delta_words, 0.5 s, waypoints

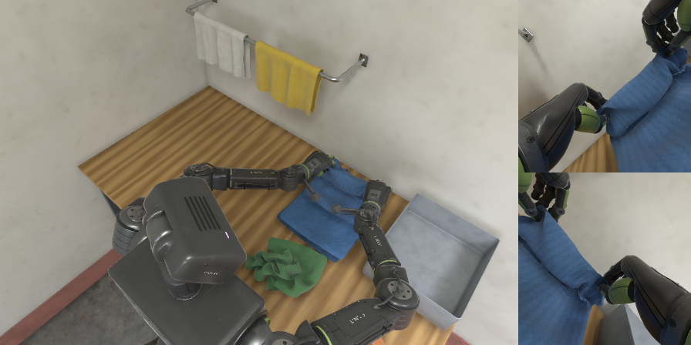R 407 1001 749, 40 78 48, 24 -59 77, 0, tips 21 49 121, 17 64 127, 4 57 125, -13 52 122, -28 54 109. L 254 1003 864, 41 79 46, -66 61 -44, 2, tips 14 -45 122, 24 -60 126, 5 -63 127, -13 -53 121, -28 -56 109. Base. Camera 1924, 0 76 65, 100 0 0

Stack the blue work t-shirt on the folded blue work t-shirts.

R left 3 down 4 near 3 tipnear 3 tipleft 3 open 1t500525484i502474490m501492496r500501500l500501500 L left 3 down 5 near 4 tipnear 3 tipleft 3 close 2t506471483i496522490m499514494r500500500l500499500 B500500501
